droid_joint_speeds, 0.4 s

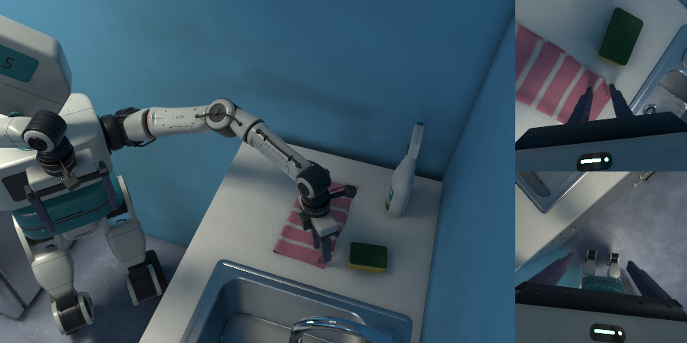R joints 153 -9 -119 57 -20 102 -125, 368 57 1158, 0 0 -100, 0 -100 0, 128. L joints -56 134 36 42 123 -79 -110, 569 578 933, 16 10 -98, 98 -9 15, 40. Torso joints 247. Camera 1134 122 2069, -59 28 -76, 43 90 0

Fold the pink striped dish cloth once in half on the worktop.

[0.00, 0.00, 0.00, 0.00, 0.00, 0.00, 0.00, 0.00, -0.14, 0.11, 0.05, -0.22, 0.05, -0.01, -0.07, 0.72, 0.000]
